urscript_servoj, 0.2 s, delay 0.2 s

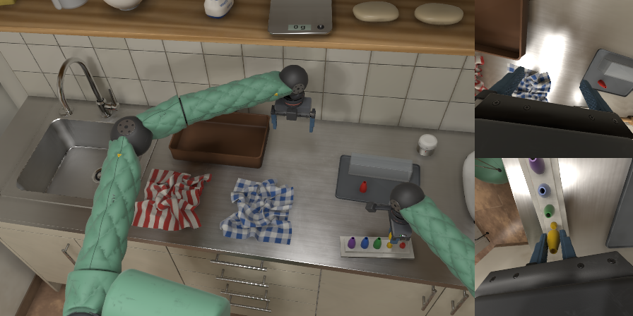R joints 57 81 -55 124 87 -94 -56, 585 -477 89, 0 0 -100, 99 12 0, 24. L joints 102 9 -95 72 -78 90 -118, 875 -136 219, 0 0 -100, 0 -100 0, 110. Torso joints 676. Base. Camera -120 -258 1351, 58 20 -79, 20 -98 -10
servoj([0.9885, 1.4177, -0.9654, 2.1657, 1.5102, -1.6405, -0.9763]) # right
rq_move(200) # right
servoj([1.7739, 0.1638, -1.6558, 1.2585, -1.3695, 1.5787, -2.0533]) # left
rq_move(0) # left
set_torso([0.676])
set_base([0.000, 0.000, 0.0000])

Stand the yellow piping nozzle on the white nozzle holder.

servoj([0.9262, 1.4148, -0.9984, 2.1568, 1.4499, -1.5663, -0.9818]) # right
rq_move(210) # right
